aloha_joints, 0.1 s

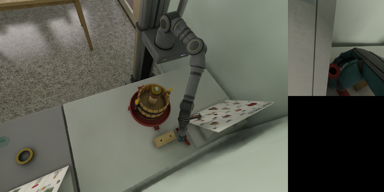R joints -8 81 -40 61 81 15 -6, 679 -151 27, 26 22 -94, 65 -76 0, 30, tips 13 16 104, 20 59 105, 5 58 105. Torso joints 575. Base. Camera 693 -522 832, -39 28 -88, 40 91 11
[-0.137, 1.410, -0.703, 1.065, 1.421, 0.268, -0.112, 0.37, 0.013, 0.016, 0.104, 0.020, 0.059, 0.105, 0.005, 0.058, 0.105, 0.575, 0.000, 0.000, 0.000]

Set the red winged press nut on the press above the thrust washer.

[-0.141, 1.395, -0.709, 1.076, 1.419, 0.278, -0.115, 0.19, 0.015, 0.039, 0.098, 0.019, 0.050, 0.103, 0.005, 0.047, 0.101, 0.575, 0.000, 0.000, 0.000]
